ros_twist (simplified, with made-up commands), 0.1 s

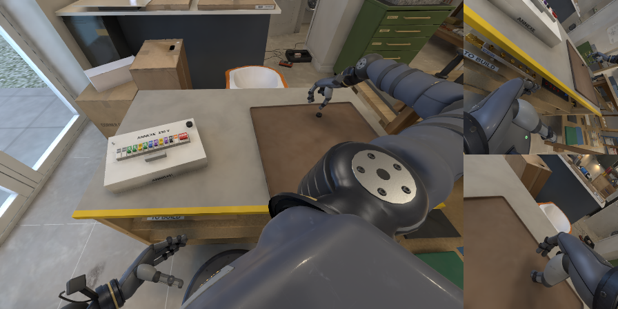R 316 -749 89, 0 1 -100, 97 -25 0, 39, tips 15 20 124, 24 74 126, 6 74 125, -10 40 66, -21 39 60. L 236 9 24, -60 -78 -18, -77 49 42, 96, tips 15 12 123, 21 -106 124, 4 -106 125, -13 -107 122, -28 -104 102. Base. Head -43 53. Camera 104 -51 545, 44 -41 -80, -68 -73 0

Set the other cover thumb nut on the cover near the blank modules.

right_twist: {linear: {x: -0.064, y: -0.106, z: -0.060}, angular: {x: -0.01, y: 0.03, z: 0.02}}
right_gripper: {position: 0.039}
right_thumb: {thumb_x: 0.000, thumb_y: 0.000, thumb_z: 0.000}
right_index: {index_x: 0.000, index_y: 0.000, index_z: 0.000}
right_middle: {middle_x: 0.000, middle_y: 0.000, middle_z: 0.000}
right_ring: {ring_x: 0.000, ring_y: 0.000, ring_z: 0.000}
right_little: {little_x: 0.000, little_y: 0.000, little_z: 0.000}
left_twist: {linear: {x: 0.000, y: 0.000, z: 0.000}, angular: {x: 0.00, y: 0.00, z: 0.00}}
left_gripper: {position: 0.096}
left_thumb: {thumb_x: 0.000, thumb_y: 0.000, thumb_z: 0.000}
left_index: {index_x: 0.000, index_y: 0.000, index_z: 0.000}
left_middle: {middle_x: 0.000, middle_y: 0.000, middle_z: 0.000}
left_ring: {ring_x: 0.000, ring_y: 0.000, ring_z: 0.000}
left_little: {little_x: 0.000, little_y: 0.000, little_z: 0.000}
cmd_vel: {linear: {x: 0.000, y: 0.000}, angular: {z: 0.00}}
head: {pan: 0.00, tilt: 0.00}
